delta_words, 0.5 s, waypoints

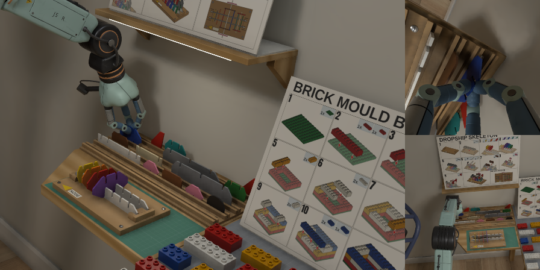R -123 509 1228, 28 91 30, 64 -41 65, 0, tips 0 -10 146, 7 4 145, -4 4 146. Base. Camera 1322, 4 39 92, 99 -10 0

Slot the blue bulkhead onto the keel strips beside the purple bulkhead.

R up 8 near 2 tipaway 1 tipright 1 open 41t500531477i466480465m534479462 B500500500
